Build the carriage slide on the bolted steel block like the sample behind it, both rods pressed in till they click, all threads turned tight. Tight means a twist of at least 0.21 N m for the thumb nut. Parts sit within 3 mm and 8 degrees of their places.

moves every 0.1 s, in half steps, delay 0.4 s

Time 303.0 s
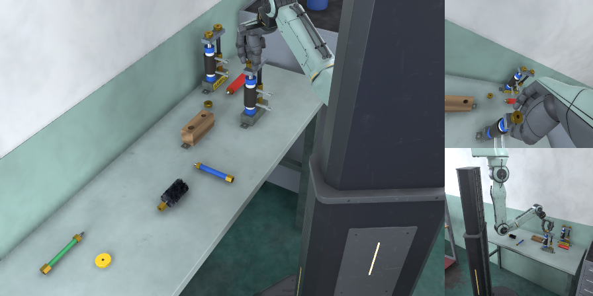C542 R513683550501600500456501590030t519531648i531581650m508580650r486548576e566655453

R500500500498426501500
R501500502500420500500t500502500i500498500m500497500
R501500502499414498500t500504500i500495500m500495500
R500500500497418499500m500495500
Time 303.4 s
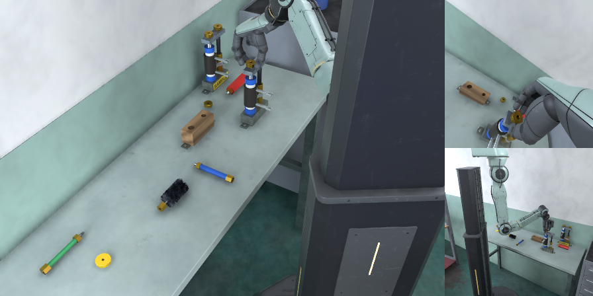C542 R512683550500600501419500559031t519531648i531581650m508581650r486548579e564654459

R500500500497478499500t500499500i500495500m500495500
R500500500497550499500i500495500m500498500
R500500496499582498500t500504499i500498499m500499499
R500498496500584500500t501512498i499496498m499497498r500500498
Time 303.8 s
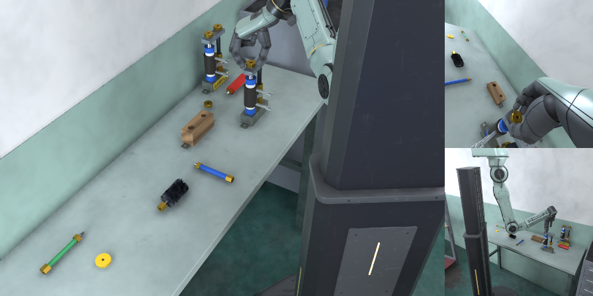C542 R513683550500600501400500502027t519532649i531579650m508578650r486548579e561652474

R500500500500580500500t502518496i499494498m499493497r500500496
R501500502502574499500t502518495i499493498m499490496
R501500502502568499500m500489496r500500496
R501500502502564499500i499493498m500489496r500500497
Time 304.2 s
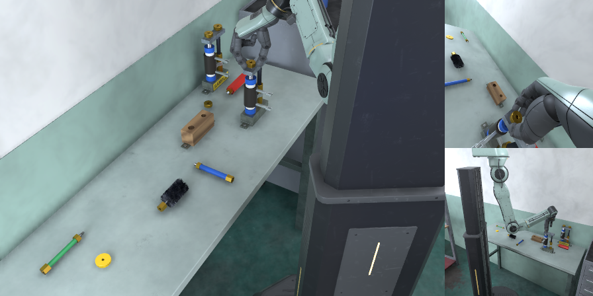C542 R512683551500600499401500512025t519531649i531575650m508575650r486548579e562653470

R501500502502562499500t500516496r500500497
R500500500502562499500r500501497
R500500500500562500500
R501500502500562500500i498493498r500501497
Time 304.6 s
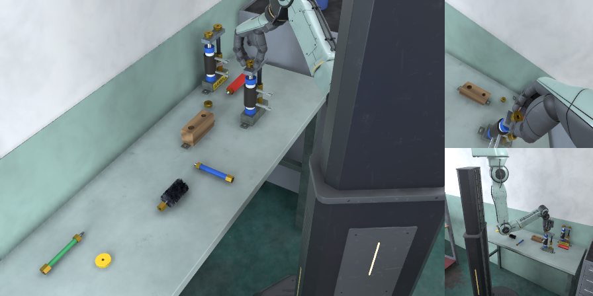C542 R513683550500600499428501569021t520535648i531573649m508576650r486548575e564654457

R502500499500564500500
R502500499500564500500r500501497
R502500499499564498500
R502500499499570498500
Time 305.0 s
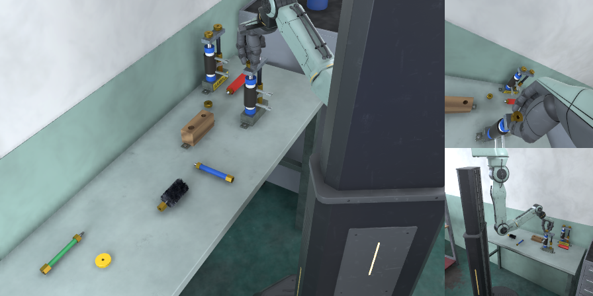C542 R512683550500600500462500592021t520535648i531573649m508576650r486549572e566655452

R502500499499576498500r500502499
R502500499499578498500t500513496i499494498m499491496r500501500
R502500499500572500500t500505499i500498500m500496499
R501500497500560500500t500499500i500501500m500501500r500499501
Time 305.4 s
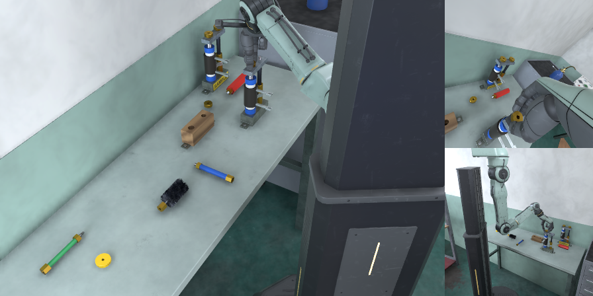C542 R512683550500600500516500599021t520535648i531573650m508576650r486550568e563654456

R501500497497504499500r500499500
R499502498497444499500t500499500m500501500
R501500497500418500500i500501500
R502498499501416502500t500497500i500502500m500503500
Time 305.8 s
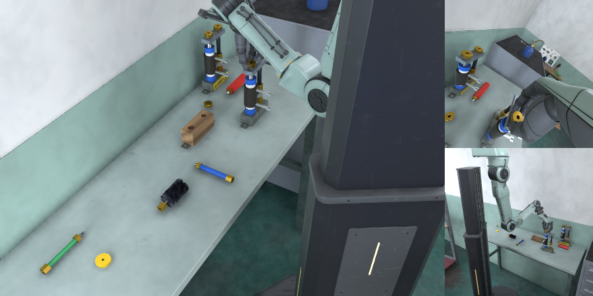C542 R513683551500600501567500574021t520534648i531573650m508576650r486551568e553653466

R500498500501420502500i500503500
R498498501503426501500i499502499
R498498501503430501500
R498498501501432502500t500501500i500502500m500501500r500499504
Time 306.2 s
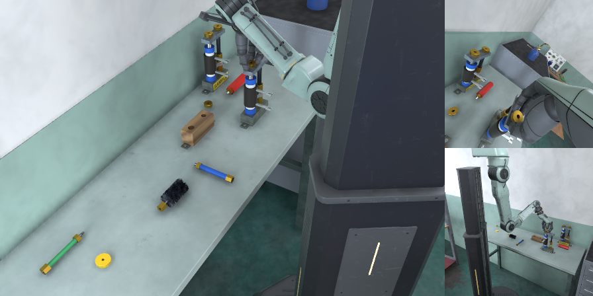C542 R513683550501600499547500588025t520533649i531576650m508578650r486551568e557654462

R500498500501434502500r500499506
R501496502501436504500r500500508
R501498502501436504500t499500500m500500499r500499507
R499498503503436501500r500499506
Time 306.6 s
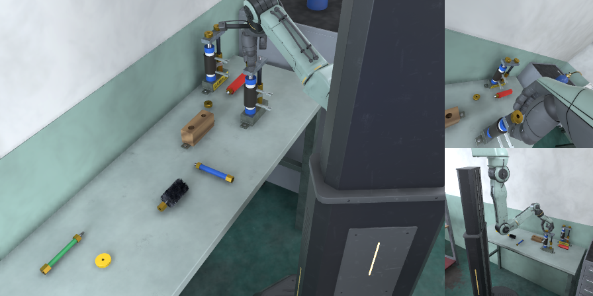C542 R513683550501600499493501600030t520530649i530579649m508581650r486551568e565655454

R499498503500436500500
R500500500500436500500
R500500500501432502500
R502500499498428501500
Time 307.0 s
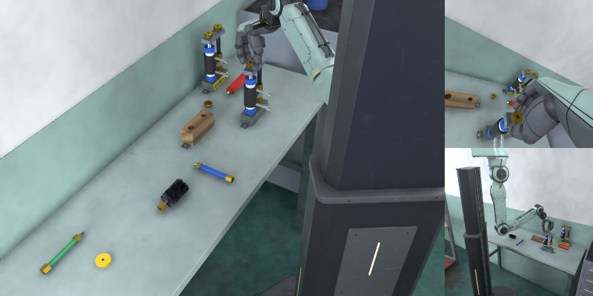C542 R513683550500600499447501585031t520531649i531580650m508581650r486550576e565655453

R501498502498422501500t500502500i500499500m500498500
R501500502500414500500t500505500i500496500m500496500
R501500502499412498500m500496500
R498498501497440499500t500499500i500496500m500496500
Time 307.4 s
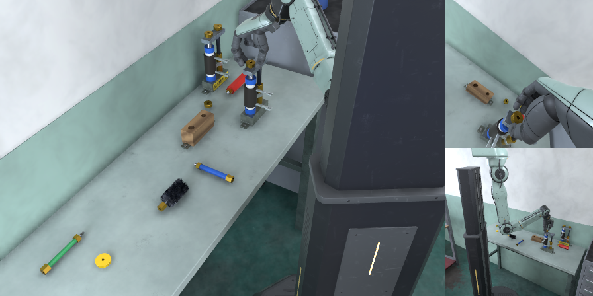C542 R512683550500600501412500548031t519531649i531580650m508581650r486549579e563654461

R498498501498476501500t500499500i500495500m500495500
Ri499500500
Rt500502500i500499500m499500500
R500500500499502498500t500508498i499497499m500499499r500500499
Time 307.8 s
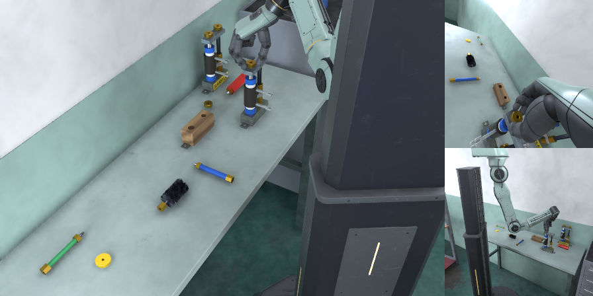C542 R513683550500600501400500495026t520533649i531578650m508578650r486549579e560651479

R500502500499532498500t501514497i499494499m500496498r500500496
R500502500500570500500t501512497
R501500497500586500500t502513497i499494498m500495498r500500496
R499498498500584500500t503514496i499493497r500500497
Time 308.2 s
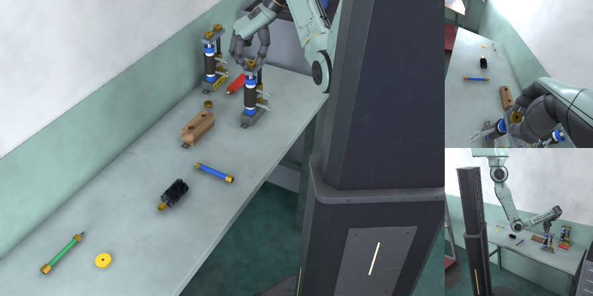C542 R512683550500600500403500477025t520531649i530576650m508575650r486549579e559650482

R497500499502580499500t503516496i499492497m499493497r500500497
R499500498503574501500t504517495r500501497
R499498498503568501500r500501497
R499498498502566499500i499492498r500501497
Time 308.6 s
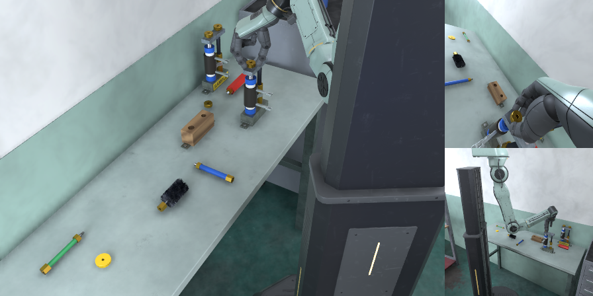C542 R513683551500600499401500510022t518534648i530575650m508574649r486549576e562653471

R497498499502564499500r500501497
R498498501502564499500
R498498501500562500500
R498498501502562499500t505516496r500501498
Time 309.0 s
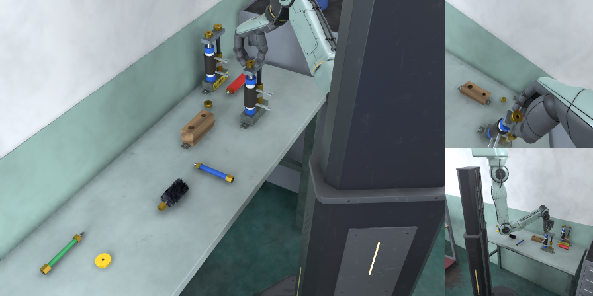C542 R513683550500600499426500568021t518535648i531575649m508574649r486549571e564654457

R497498499502564499500
R497498499500566500500
R498498501500566500500
R498500501500568500500
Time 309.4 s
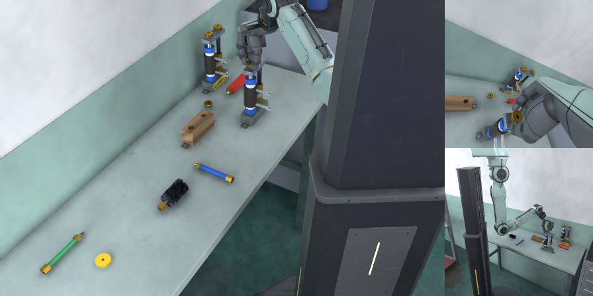C542 R513683550500600499466501594021t518535648i531575650m508575649r486550569e566655452

R498498501499574498500
R498498501499580498500t504514497m500494498
R496500501499576498500t501506499i499497499m500497499
R498498501499564498500t499500500i500501500m500501500
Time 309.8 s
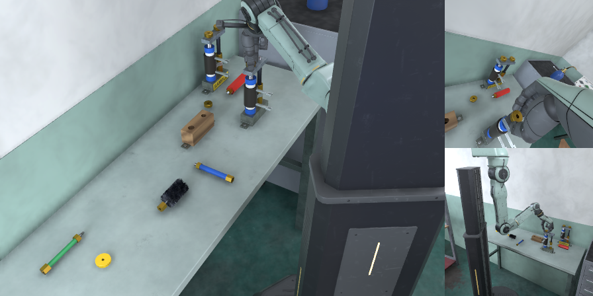C542 R513683550499600500514500599021t519535648i531575650m508575649r486551567e563654456

R498498501499512498500t500499500
R498500501499450498500i500501500m500501500
R501500497500420500500t501499500i500501500
R501498497501418502500t500498500i500502500m500501500
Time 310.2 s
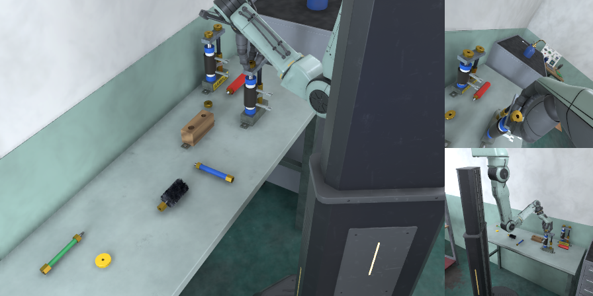C542 R513684550499600500565500576021t519535648i531575650m508575649r486551567e553653465

R500498500501422502500t500497500i500503500m500502500
R498500501501428502500t500498500m500502500
R498500501501434502500t500500499m500502500r500499501
R500500500501436502500t500501500i500502500r500498505
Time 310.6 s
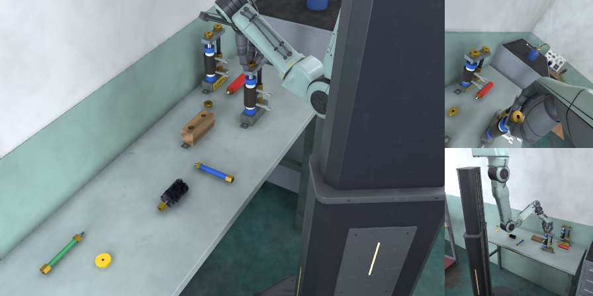C542 R513684550501600499547500588025t519533649i531577650m507577650r486551567e557654462

R502500499501436502500i500501500m500501500r500499506
R502500499501438502500t501500501m501501500r500499506
R503500501500438500500r500499507
R501500502500436500500r500499506
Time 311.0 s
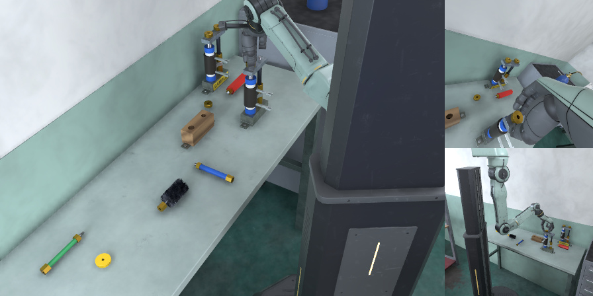C542 R512683550500600499493501600030t519531648i531580650m508579650r486551567e565655454

R499500503500436500500r500499505
R500500500500436500500
R502500499500432500500r500500501
R502500499498428501500
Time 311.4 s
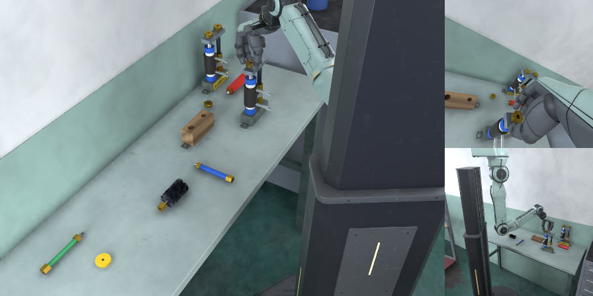C542 R513683550500600500448500585030t519531649i531581650m508580650r487549575e565655453

R500500500498424501500t500503500i500498500m500498500
R499502503498416501500t500506500i500494500m500495500
R501502502497412499500t500506500
R500498500499462498500t499501499i500494500m500495500
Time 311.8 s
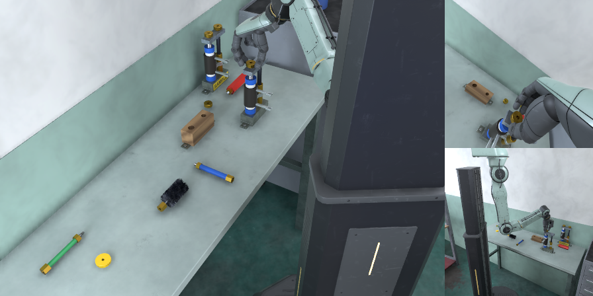C542 R512683550500600500417500555030t520531649i531581650m508581650r487548579e563654461

R498498501499538498500t499500499i499494500m499500500
R499500496497580499500t500509498i499496499m500498499
R500500496500584500500t502517497i498495498m500496498r500500497
R502500499502580499500t503523494i498493497m500493497r500500496
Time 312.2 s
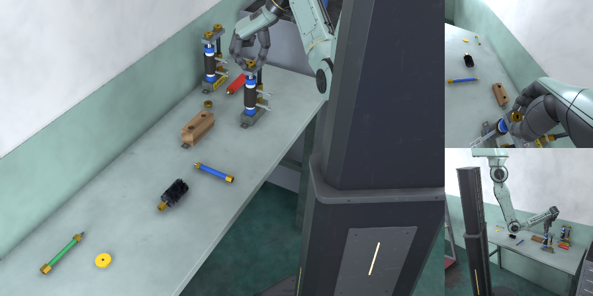C542 R513684550500600500401500489024t520533650i531576650m508577650r487548580e560651478

R501500502502574499500i499492497m499492497
R498500501500568500500i499490497m499490497r500500497
R498500501502566499500r500500497
R498500501502564499500t503519495r500500497
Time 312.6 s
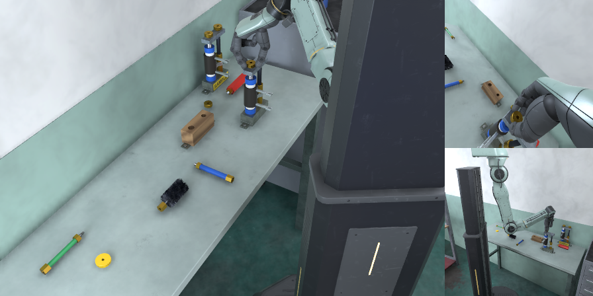C542 R513683550500600499405500532022t518534649i531574650m508576650r486548579e562653467

R498500501502562499500m500491496r500501497
R498500501502562499500t504520494r500501497
R498500501500562500500
R500500500500562500500r500501497
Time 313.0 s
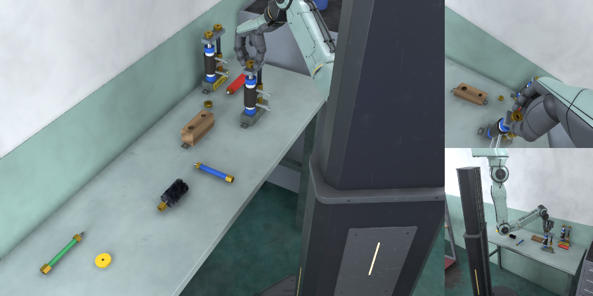C542 R513683550500600499435501576020t519536649i531574650m508575650r487548574e565654455

R500500500500564500500
R498500501499564498500
R498500501499568498500r500502498
R498500501499574498500
